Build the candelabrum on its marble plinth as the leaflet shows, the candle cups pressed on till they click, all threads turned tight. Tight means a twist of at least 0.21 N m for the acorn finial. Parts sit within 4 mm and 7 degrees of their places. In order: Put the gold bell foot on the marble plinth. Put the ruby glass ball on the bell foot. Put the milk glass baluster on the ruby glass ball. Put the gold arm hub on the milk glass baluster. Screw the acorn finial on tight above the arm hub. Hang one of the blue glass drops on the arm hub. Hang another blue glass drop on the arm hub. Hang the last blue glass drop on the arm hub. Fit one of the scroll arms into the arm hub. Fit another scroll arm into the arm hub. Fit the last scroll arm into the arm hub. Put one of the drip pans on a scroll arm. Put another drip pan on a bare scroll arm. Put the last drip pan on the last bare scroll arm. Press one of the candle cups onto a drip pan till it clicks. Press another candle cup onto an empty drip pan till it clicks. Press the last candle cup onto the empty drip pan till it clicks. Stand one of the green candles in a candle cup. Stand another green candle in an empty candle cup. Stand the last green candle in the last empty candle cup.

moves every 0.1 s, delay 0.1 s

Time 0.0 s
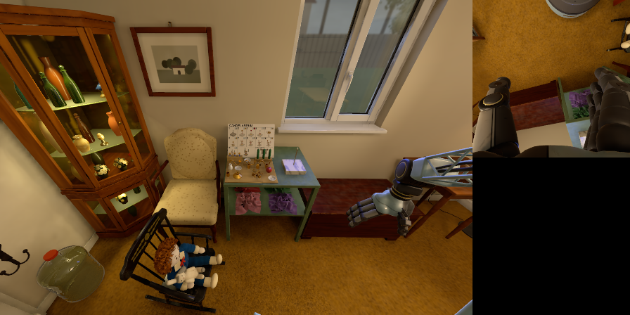C535 R648661356500600500406500534152t500408676i530590678m500590678r470590678e605524272 E520535

hold
Ri500503499r500503499
Ri500513494r500513494
Ri500520490r500520490
Ri500528482r500528482
Ri500522485r500522485
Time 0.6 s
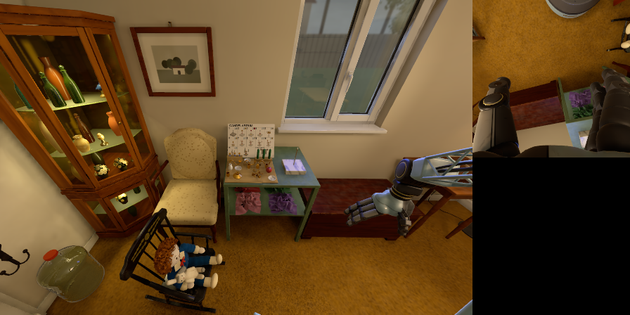C535 R648661356500600500406500534152t500408676i530605671m500590678r470605671e605524272 E520535

Ri500515489r500515489
Ri500507494r500507494
hold
Ri500502498r500502498
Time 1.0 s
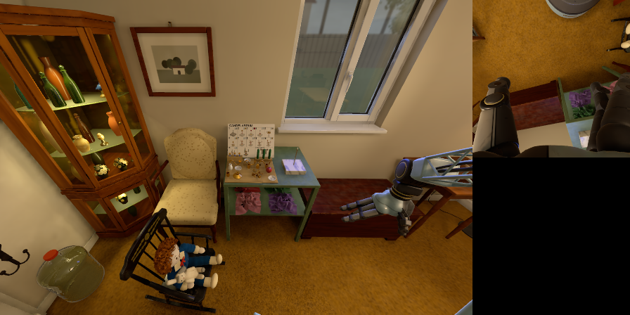C535 R648661356500600500406500534152t500407676i530623659m500590678r470623659e605524272 E520535

R500498500i500504496r500504496
R500492500e500492500
R500484500e500484500
R500477500e500478500
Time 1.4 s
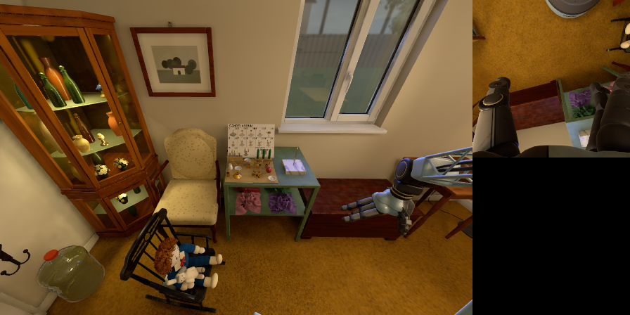C535 R648660356500600500406500534152t500407676i530622659m500590678r470622659e605525272 E520535

R500473500i500503497r500503497e498477498
R500474500e498477499
R500476500e499477499
R500479500i500503497r500503497e500478500
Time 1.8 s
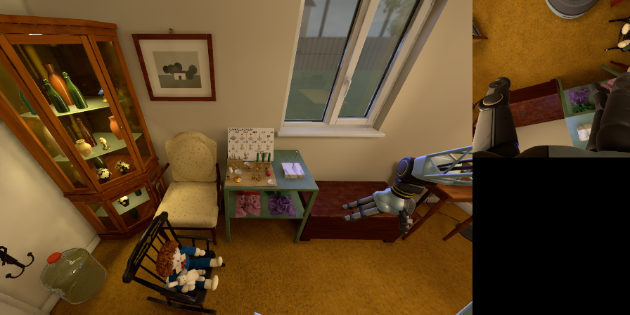C535 R648659356500600500406500534152t500407676i530621660m500590678r470621660e604525271 E520535

R500479500e500478500
R500478499e500478500
R500477500e500478500
R500479500i500503497r500503497e501478500
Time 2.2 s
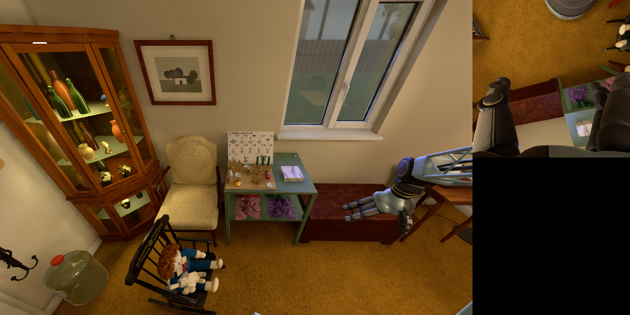C535 R648659356500600500406500534152t500407676i530621661m500590678r470621661e604525271 E520535

R500479500e501478501
R500482500e502478501
R500487500i500503497r500503497e503483502
hold
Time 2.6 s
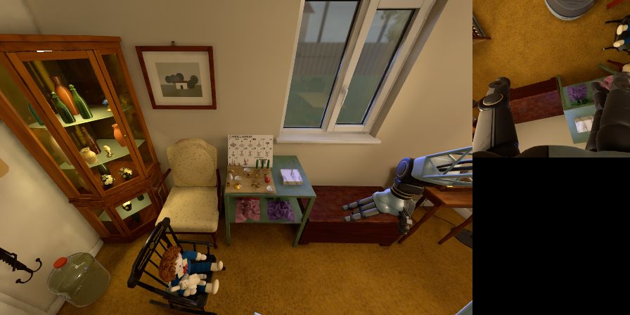C535 R648660356500600500406500534152t500407676i530619662m500590678r470619662e604525271 E520535

R500499500i500503497r500503497
Ri500503497r500503497
Ri500503497r500503497
Ri500503497r500503497
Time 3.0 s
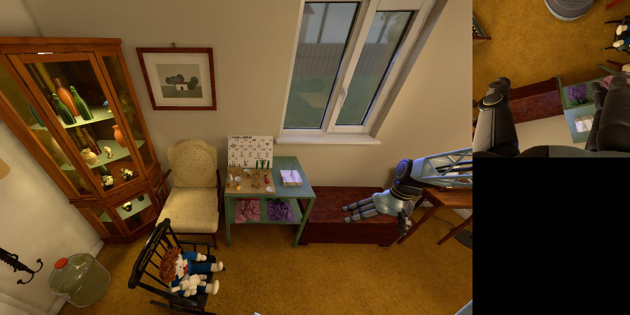C535 R648661356500600500406500534152t500407676i530617663m500590678r470617663e605524272 E520535

hold
Ri500505496r500505496 B503500501
Ri500506495r500506495 B509500502
B519500504
Ri500505496r500505496 B528500507
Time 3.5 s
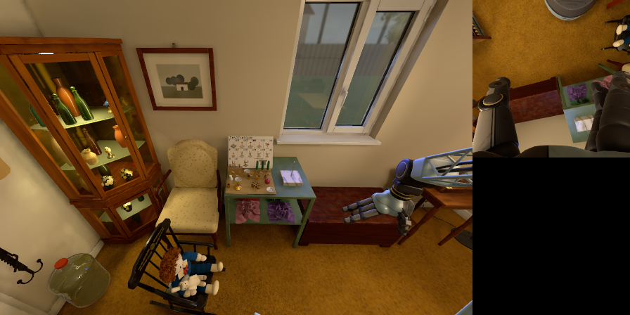C535 R648661356500600500406500534152t500407676i530618663m500590678r470618663e605524272 E520535

Ri500505496r500505496 B538500509
Ri500505496r500505496 B545500511
Ri500503497r500503497 B553501513
B559501515
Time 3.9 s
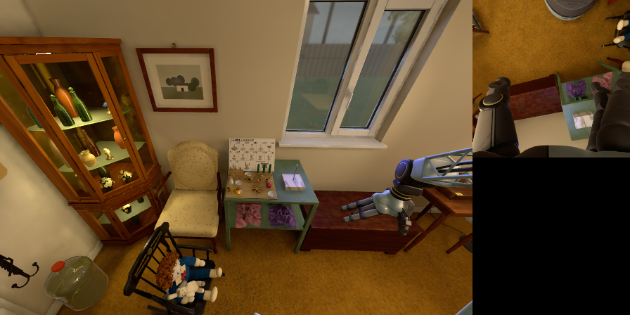C535 R648661356500600501406500534152t500407676i530622659m500590678r470622659e605524272 E520535

Ri500502498r500502498 B566501515
B570501515
B574501518
B575501518
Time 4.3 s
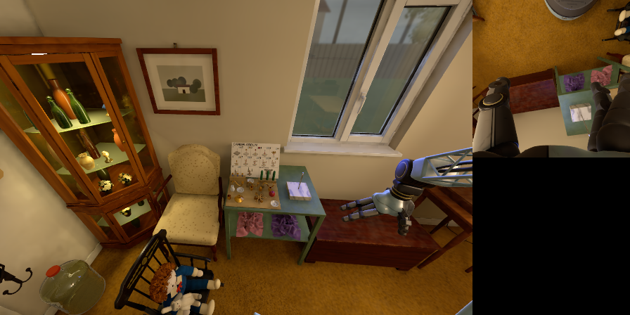C535 R648661356500600500406500534152t500407676i530624657m500590678r470624657e605524272 E520535

B576501518
B576501518
B575501518
B572501517
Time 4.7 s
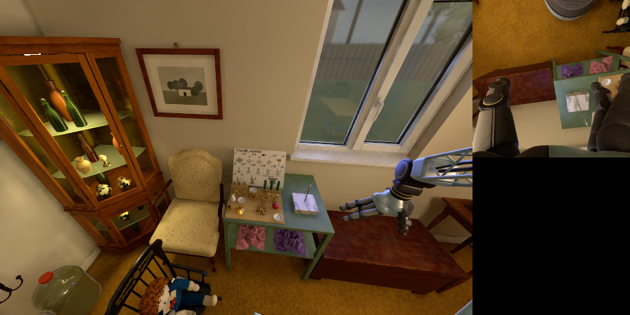C535 R648661356500600500406500534152t500407676i530625657m500590678r470625657e605524272 E520535

B568501516
B563501515
B557501514
B550501512
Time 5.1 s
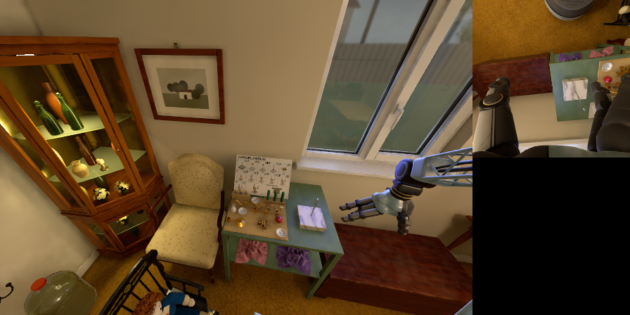C535 R648661356500600500406500534152t500407676i530625657m500590678r470625657e605524272 E520535

B542501509
B533501507
B524500504
B515500502
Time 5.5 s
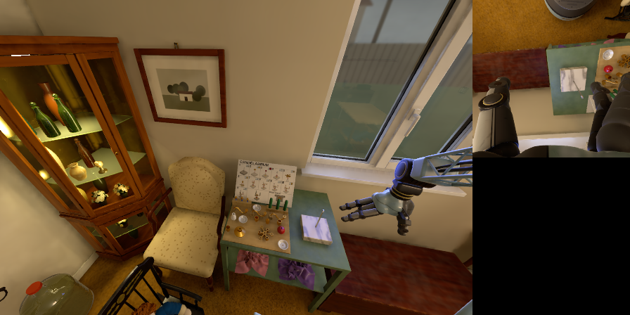C535 R648661356500600500406500534152t500407676i530625657m500590678r470625657e605524271 E520535

hold
hold
hold
hold
